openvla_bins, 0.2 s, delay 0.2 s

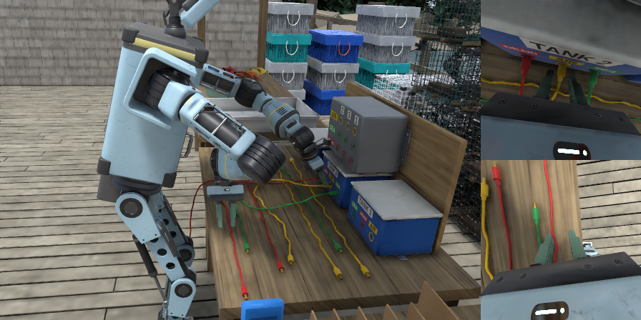R -44 203 1277, 4 100 -8, -97 2 -25, 30. L 330 82 1586, 46 80 38, 14 36 -92, 30. Base. Camera 738, 3 -92 -38

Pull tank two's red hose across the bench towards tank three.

129 112 149 137 105 127 70 101 111 135 128 114 122 69 128 128 128
